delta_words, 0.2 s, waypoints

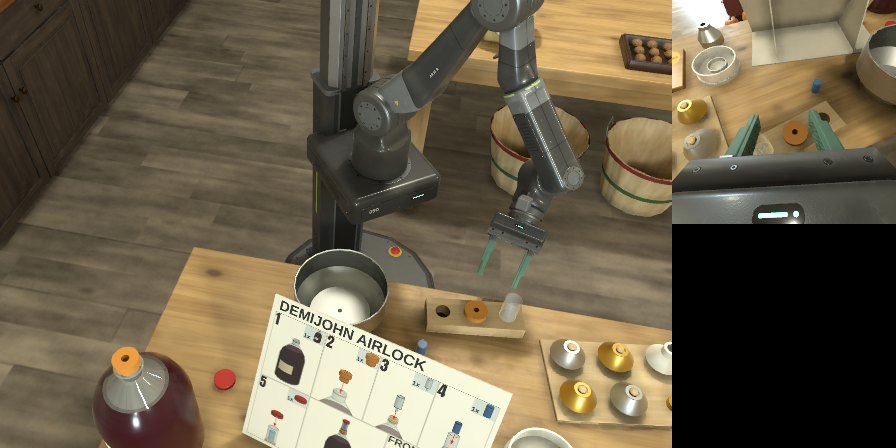R 364 969 763, -39 60 -70, -87 -1 49, 61. Base. Camera 1118, 2 73 68, 100 -3 0

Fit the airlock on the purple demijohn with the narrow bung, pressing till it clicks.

R right 45 down 25 away 18 ccw 3 B500500500
